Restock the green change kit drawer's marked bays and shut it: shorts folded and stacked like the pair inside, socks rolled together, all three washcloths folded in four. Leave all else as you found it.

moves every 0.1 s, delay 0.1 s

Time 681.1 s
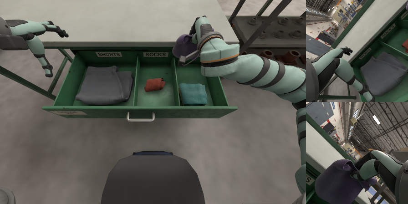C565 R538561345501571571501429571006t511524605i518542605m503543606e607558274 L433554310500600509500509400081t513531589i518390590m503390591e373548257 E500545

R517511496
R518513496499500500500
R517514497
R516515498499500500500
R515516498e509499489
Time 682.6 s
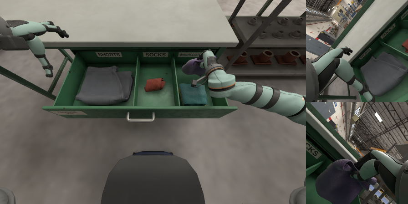C565 R556591344501573568501432573006t511523605i518542605m503542606e619564258 L433554310500600509500509400081t513531589i518390590m503390591e373548257 E500545

R501506500
R500502499
R500501498499500500500
R500504496498500500500
R500506495498500500500
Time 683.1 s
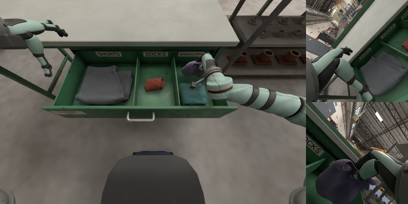C566 R557594344501574568501432574006t511523605i518542605m503542606e619565258 L433553310500600509500509400081t513531589i518390590m503390591e373547257 E500545

R500506493497500500500
R500505491497500500500
R501504489496500500500t507544476
R500502488495500500500
R500501488495500500500m502484491
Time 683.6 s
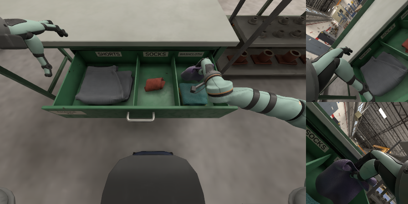C566 R557598340501578563501437578006t511523605i518542605m503542606e620566256 L433553310500600509500509400081t513531589i518390590m503390591e373547257 E500545

R500502487495500500500
R501502488494500500500i497474484
R500503488493500500500
R500503489493500500500e501493501
R501503489493500500500e501492501
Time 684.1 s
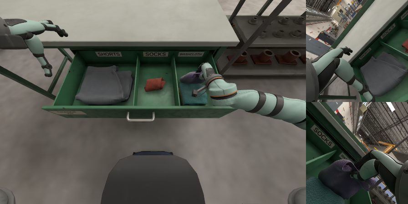C566 R557601333501584554501446584006t511523605i518541605m503542606e621564254 L433553310500600509500509400081t513531589i518390590m503390591e373547257 E500545

R501503489492500500500
R500504489492500500500
R500504490493500500500
R500503492495500500500
R500501494496500500500
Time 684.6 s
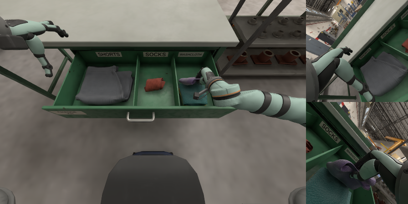C565 R557604327501591542501458591005t511523605i518541605m503541606e622561254 L433554310500600509500509400081t513531589i518390590m503390591e373548257 E500545

R500501496
R500499498499500500500
hold
hold
R500499499
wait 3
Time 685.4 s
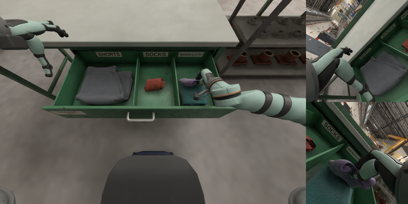C565 R557605326501592539501461592005t511523605i518541605m504541606e622560254 L433553310500600509500509400081t513531589i518390590m503390591e373547257 E500545

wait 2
R500499498499500500500
R500500496498500500500
R500501494496500500500
R500503493495500500500
R500504491494500500500
R501505490493500500500
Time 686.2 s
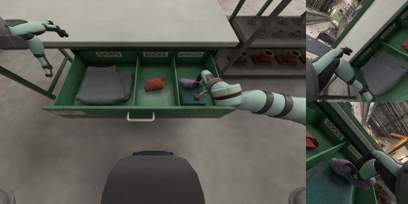C565 R557606324501594535501465594005t511522605i518540605m504541605e622560254 L433553310500600509500509400081t513531589i518390590m503390591e373547257 E500545

R501505490492500500500
R500505490492501500500
R500505490492501500500
R500505490492500500500
R500505491492500500500
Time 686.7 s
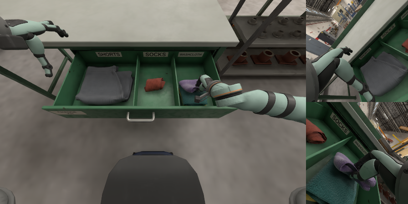C565 R557610318501598521502479598005t511522605i518540605m504540605e623558254 L433553310500600509500509400081t513531589i518390590m503390591e373547257 E500545

R500505491492500500500t507546476
R500506490492500500500
R501507491493500500500
R501506492494500500500
R500505493495500500500i497475484m501485491
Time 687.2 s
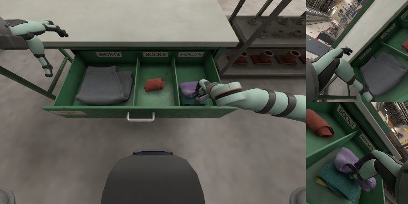C565 R557614313500600507502493600005t511522606i518540605m504540605e623558254 L433553310500600509500509400081t513531589i518390590m503390591e373547257 E500545

R500503495
R500502497499500500500t507547475
hold
hold
hold
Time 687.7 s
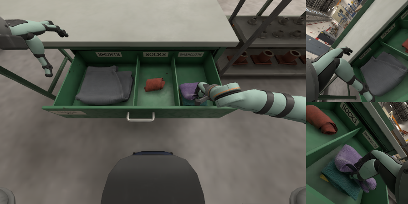C565 R557617311500600502502498600005t511522606i517539605m504540605e623558254 L433553310500600509500509400081t513531589i518390590m503390591e373547257 E500545

hold
Rt506542480i497481489m501490494
Rt503520494i500503500m499510501
Rt502488500i500530503m500529502
Rt502476499i501539501m500537501
Rt502470498i499536497m502533498
Rt500481498i499519497m501518498
Rt500494499i499506499m500506499
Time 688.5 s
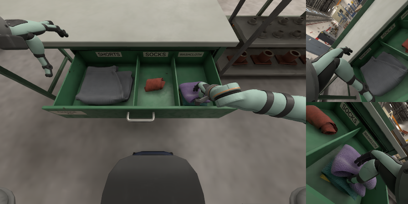C565 R557617311500600502502498600058t513504606i518575607m503575607e623558254 L433553310500600509500509400081t513531589i518390590m503390591e373548257 E500545

hold
Ri500498500
Ri500499500
hold
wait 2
R500496498499500500500
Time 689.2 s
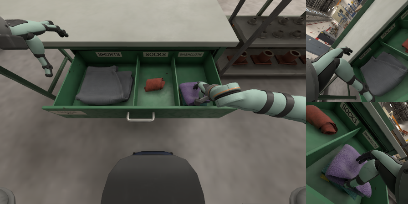C565 R557617311500600502502498600070t513498604i517581605m503581605e623558254 L433553310500600509500509400081t513531589i518390590m503390591e373547257 E500545

R500492498498500500500e500492503
R501487497496500500500
R500482497494500500500
R500478498494500500500
R500475499495500500500
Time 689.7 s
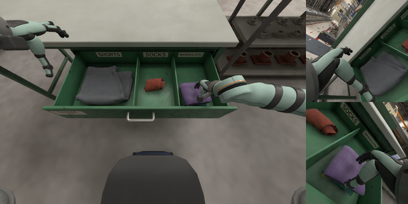C565 R557611310500600495502505600070t513498604i517581605m503581605e623554256 L433554310500600509500509400081t513531589i518390590m503390591e373548257 E500545

R500474499497500500500
R500475499
R501475500
R502474500502500500500
R504474500503500500500
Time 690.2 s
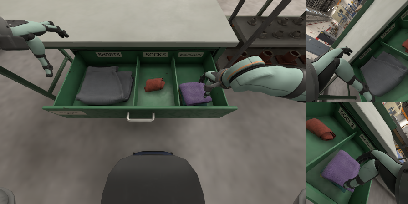C565 R557597310500600492502508600070t513498604i517581605m503581605e623545256 L433554310500600509500509400081t513531589i518390590m503390591e373548257 E500545

R504475499503500500500
R505475500503500500500
R507475501503500500500
R507478501503500500500
R506481500503500500500
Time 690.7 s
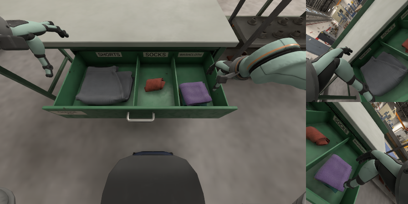C565 R560584311500600498502502600070t513498604i517581605m503581605e625537252 L433554310500600509500509400081t513531589i518390590m503390591e373548257 E500545

R505486500
R503491500501500500500
hold
R500498499
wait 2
B498503500
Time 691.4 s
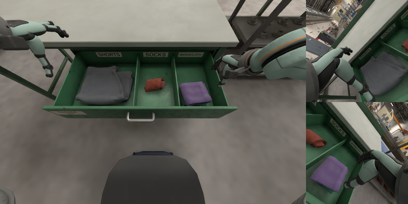C565 R562579311500600500502500600070t513498604i517581605m503581605e626533249 L433554310500600509500509400081t513531589i518390590m503390591e373548257 E500545

B494512500
B488525500
B482536500
B478545500
B475550499
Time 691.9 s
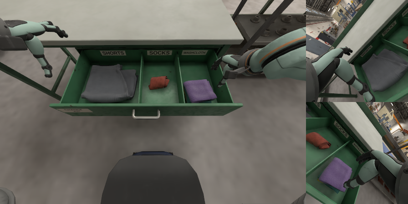C566 R561580311500600500502500600070t513498604i517581605m503581605e624533248 L433553310500600509500509400081t513531589i518390590m503390591e371548256 E500545

B474552499
B475550500
B478545500
B482537500
B487526500
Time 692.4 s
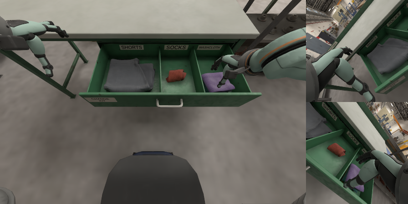C565 R562579311500600500502500600070t513498604i517581605m503581605e627533250 L433554311500600509500509400081t513531589i518390590m503390591e374548257 E500545

B493514500
hold
hold
hold
hold
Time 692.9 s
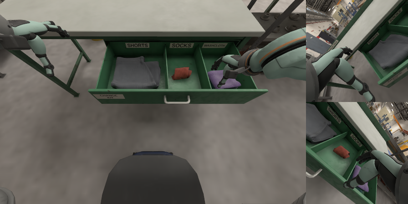C565 R562580311500600500502500600070t513498604i517581605m503581605e626533249 L434554311500600509500509400081t513531589i518390590m503390591e373548257 E500545

hold
hold
hold
Rt500501500
R500499498500499500500t500505500i500496500m500495500
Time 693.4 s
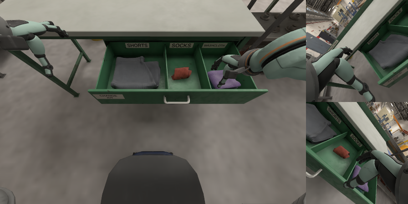C565 R562579311500600500502500600070t513498604i517581605m503581605e626533249 L433554310500600509500509400081t513531589i518390590m503390591e373548257 E500545

R500500495500497500500
R500502492501495500500t500505500i500496500
R499504490501492500500t500505500i500496500m500495500
R499506488501490501500t500505500i500496500m500495500
R499508488501489501500t499505500i500496500m500495500
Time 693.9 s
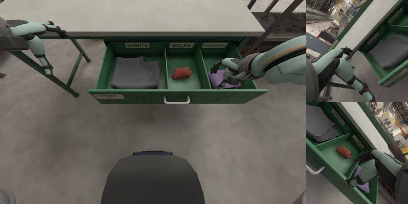C565 R562581309500600501494499600059t513504605i517576605m503575605e627532246 L433554310500600509500509400081t513531589i518390590m503390591e373548257 E500545

R499509488501489500500t499504500i500496500m500495500
R499509489501488500500t500504500i500496500m500495500
R500510491501488501500t500504500i500496500m500495500
R499511492501489501500t500504500i500495500m500495500
R499511493502490501500t500504500i500495500m500494500
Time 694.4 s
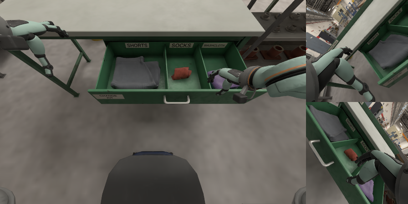C565 R561587303499600503472497596046t513510605i517570605m503568606e629530238 L433554310500600509500509400081t513531589i518390590m503390591e373548257 E500545

R499512494504491502500t500504500i500495500m500494500
R500514495506492503500t500504500i500495500m500494500
R500516496508492504500t500504500i500495500m500494500
R500517496508493505500t500504500i500494500m500494500
R500518495508493505500t500504500i501495500m500494500
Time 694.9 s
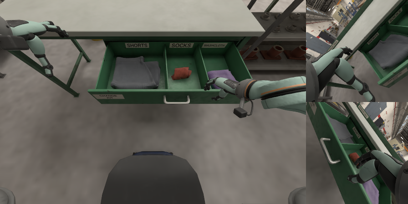C565 R560595301494599512456487589032t513516605i517562605m503559606e630529234 L433554310500600509500509400081t513531589i518390590m503390591e373548257 E500545

R500518496508493505500t500504500i501494500m500494500
R499518497508493505500t500505500i500494500m500494500
R499517497508494504500t500505500i500494500m500494500
R499515497509494504500t500505500i500494500m500494500
R500514498509498505500t500505500i500494500m500494500
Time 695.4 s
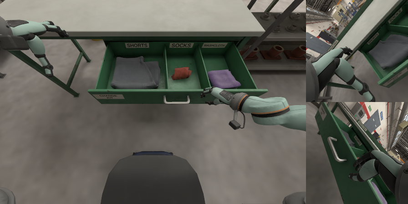C565 R559606300482595525447470579017t513522605i518554606m503550606e632536231 L433554310500600509500509400081t513531589i518390590m503390591e373548257 E500545

R500513499509502506500t500505500i500494500m500494500
R500513500510504506500t500505500i500494500
R500512501510504506500t500505500i500494500e500542481
R499511503510504506500t500506499i500495499m500499499
R499511504510504506500t500506500i500496499
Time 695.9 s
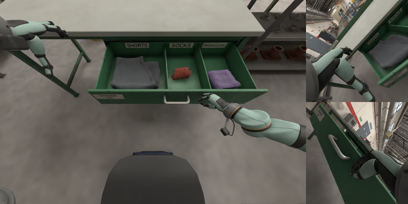C565 R559613300473587541453451573002t513529605i518545606m503542606e633555223 L433554310500600509500509400081t513531589i518390590m503390591e373548257 E500545

R499509503509503505500t500505500
R499507503507503504500t500504500
R499505502505503503500t500505499i499496499m500498500
R500503501503502502500t502516493i498488495m501494497
Rt502521490i498485493m501493496
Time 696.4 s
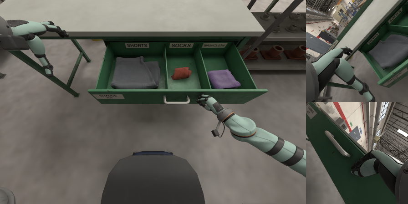C565 R558619303469577555462437568000t513534605i518543606m503542605e627576211 L433554311500600509500509400081t513531589i518390590m503390591e373548257 E500545

Rt502512495i500491496m500497498
Rt501502499i502497499m499501500
Ri500498499
Rt500501499
Ri500498499
R499498499
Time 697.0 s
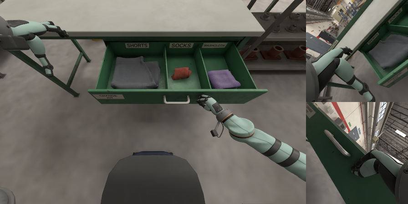C565 R558619303469577556463436567000t512535604i518542605m503541604e626578210 L433554311500600509500509400081t513531589i518390590m503390591e373548257 E500545

hold
hold
hold
R500499502
R500499504501501500500
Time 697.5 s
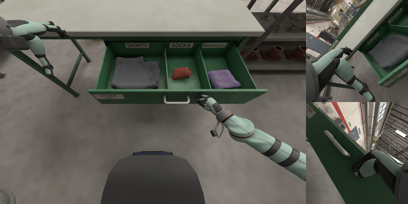C565 R558619303469577556463436567000t512535604i519542605m503541604e626578210 L433554311500600509500509400081t513531589i518390590m503390591e373548257 E500545

R499498507501502500500
R499498510501503500500
R500499515501504501500t500503499
R500499521501505501500m500503502
R501500523501505500500i499497499
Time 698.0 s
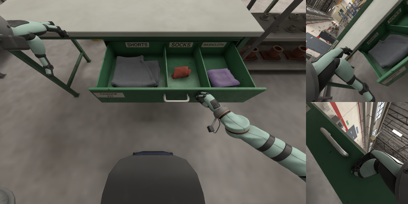C565 R558619310471575559467434568000t513534604i519542605m504537602e625581214 L433554311500600509500509400081t513531589i518390590m503390591e373548258 E500545

R501500523501505500500
R500499523501506501500e495506521
R500499523501506501500e494506521
R500499523501505500500
R500499523501505500500t500504499
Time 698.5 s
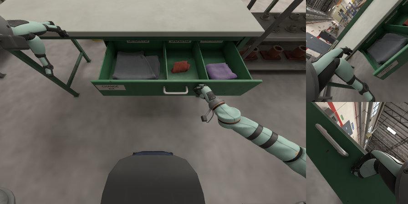C565 R558619321477574564475432569000t513534604i518542605m504536603e623585223 L433554311500600509500509400081t513531589i518390590m503390591e373548258 E500545

R501499522501506501500
R501499522501506501500t500504499
R500499523501505500500
R500499523501504500500
R501499523501503500500
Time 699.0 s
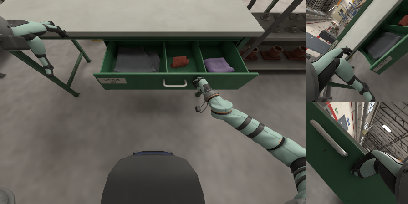C565 R558619333483572567482431570000t513533604i518542605m504536602e618590231 L433554311500600509500509400081t513531589i518390590m503390591e373548258 E500545

R501499523501503500500
R501499523501503500500e491503519
R501498523501503500500t500504498
R501498523501503500500m499505502
R501498523501503500500
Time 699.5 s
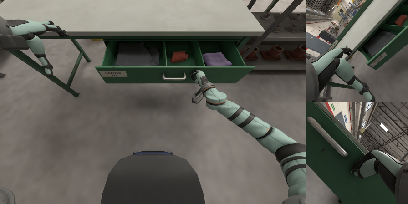C565 R558619345486571569486429569000t513533604i518542605m504535602e613592240 L433554311500600509500509400081t513531589i518390590m503390591e373548257 E500545

R501498523501503500500t500503499
R501499523500503500500m499506503
R501499523500503500500
R501498523501503501500e487500518
R501498523501503501500
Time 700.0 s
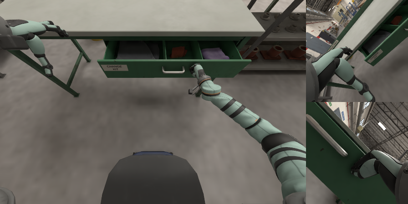C565 R558619357490570571490429569000t513533604i518541605m504535602e607594248 L433554311500600509500509400081t513531589i518390590m503390591e373548257 E500545

R501498523501502500500
R501498523501502500500
R501498522501503500500
R501498522501503500500
R501498523500503500500
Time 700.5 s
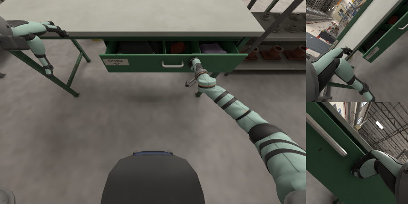C565 R559619369493569572493427568000t513533604i518541605m504535602e600595256 L433554311500600509500509400081t513531589i518390590m503390591e373548257 E500545

R501498523500503500500
R501498522501503500500
R501498522501503500500e481497518
R501498523501503500500e480495519
R501498523501502500500
